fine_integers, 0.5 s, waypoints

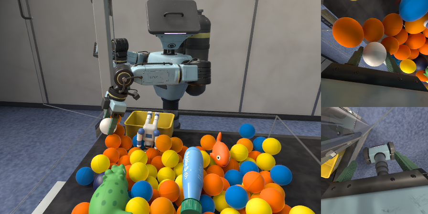R 357 10 1056, 0 0 -100, 0 -100 0, 110. L 591 314 1009, 27 -20 -94, 21 97 -15, 62. Camera 895 1017 1390, -58 -72 -38, -78 62 0
35668,969,105643,31416,-2,2,11000,59111,31366,100922,2765,28264,-2546,6220

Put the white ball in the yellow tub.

35663,977,105636,31412,-1,4,11000,58866,31581,102703,2761,28265,-2569,5827
